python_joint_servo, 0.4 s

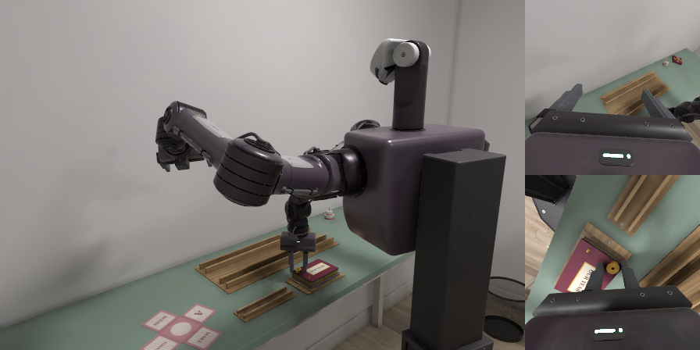R joints 97 -20 -117 84 -62 9 -134, 341 152 46, 1 0 -100, 53 85 0, 32. L joints 70 132 -54 120 -39 37 -82, 400 471 419, 78 -29 -56, -30 -95 8, 110. Torso joints 787. Base. Camera -638 647 648, 90 -35 -25, -37 -93 -3
right.servo_j([1.695, -0.343, -2.035, 1.461, -1.079, 0.161, -2.341])
right.gripper.move(0.032)
left.servo_j([1.226, 2.303, -0.944, 2.096, -0.672, 0.642, -1.427])
left.gripper.move(0.110)
torso.move(0.787)
base.move(0.000, 0.000, 0.000)

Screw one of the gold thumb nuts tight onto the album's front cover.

right.servo_j([1.731, -0.360, -2.070, 1.465, -1.032, 0.200, -2.908])
right.gripper.move(0.019)
left.servo_j([1.227, 2.303, -0.949, 2.098, -0.670, 0.639, -1.429])
torso.move(0.790)
